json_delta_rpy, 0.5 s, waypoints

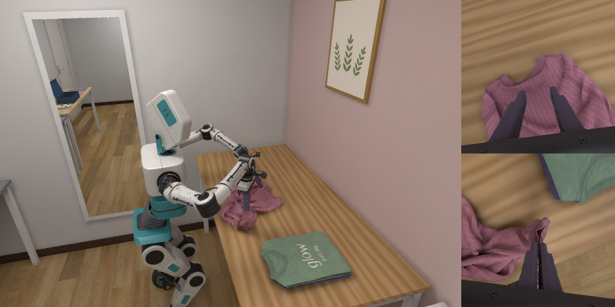R 401 -337 178, 1 0 -100, -62 -79 0, 3. L 592 -53 119, 47 -5 -88, -22 -97 -7, 45. Base. Camera -15 -1469 1050, 26 87 -43, 95 -30 -3

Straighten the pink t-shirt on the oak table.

{"right": {"position": {"x": -19.9, "y": -32.7, "z": 0.0}, "rotation": {"roll": -0.3, "pitch": 0.2, "yaw": 9.4}, "grip": 0.01}, "left": {"position": {"x": 11.5, "y": -81.7, "z": -39.1}, "rotation": {"roll": -4.8, "pitch": -3.5, "yaw": 3.1}}}
